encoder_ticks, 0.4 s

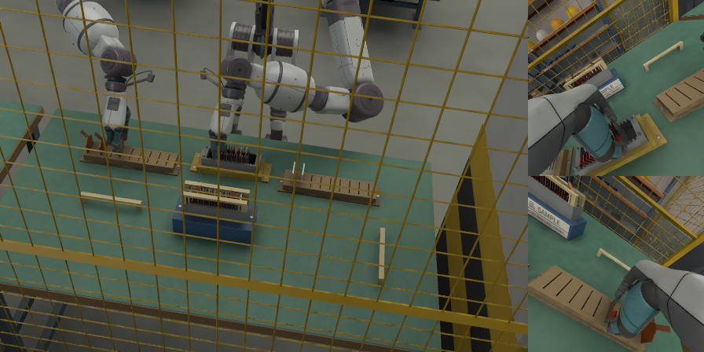R joints 79 75 -80 121 41 -56 61, 623 -356 70, 0 -1 -100, 100 -2 0, 28, tips 21 24 153, 22 91 155, 9 54 85. L joints 62 24 -62 121 18 -100 68, 598 -48 85, 0 -3 -100, -100 0 0, 29, tips 22 -24 153, 22 -91 155, 9 -55 80. Torso joints 510. Base. Camera 2002 209 1420, -70 -5 -71, -14 99 6
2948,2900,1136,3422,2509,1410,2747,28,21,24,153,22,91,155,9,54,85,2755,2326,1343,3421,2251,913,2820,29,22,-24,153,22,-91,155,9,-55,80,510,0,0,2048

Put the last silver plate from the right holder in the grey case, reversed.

2948,2900,1136,3422,2509,1410,2747,13,22,30,152,23,85,154,9,54,81,2753,2330,1334,3416,2246,924,2826,14,22,-30,152,23,-85,154,9,-55,79,510,0,0,2048
